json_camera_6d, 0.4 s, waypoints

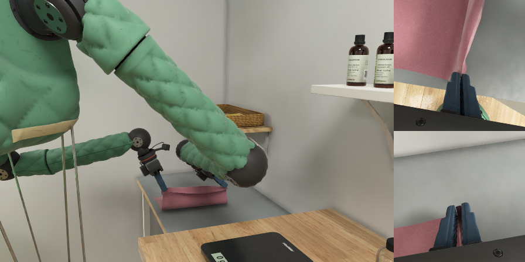R 107 216 1417, 70 67 26, 31 4 -95, 9. L -128 218 1345, 42 89 18, 32 4 -95, 2. Base. Camera 1360, 0 -98 -18
{"right": {"position": [0.107, 0.216, 1.417], "rotation": [0.644, -0.744, 0.180, 0.313, 0.041, -0.949], "gripper": 0.009}, "left": {"position": [-0.128, 0.218, 1.345], "rotation": [0.850, -0.456, 0.264, 0.317, 0.041, -0.948], "gripper": 0.002}, "base": [0.000, 0.000, 0.000]}

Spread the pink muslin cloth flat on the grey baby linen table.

{"right": {"position": [0.094, 0.217, 1.459], "rotation": [0.640, -0.725, 0.256, 0.312, -0.058, -0.948], "gripper": 0.000}, "left": {"position": [-0.144, 0.219, 1.395], "rotation": [0.841, -0.444, 0.309, 0.313, -0.067, -0.947], "gripper": 0.000}, "base": [0.000, 0.000, 0.000]}
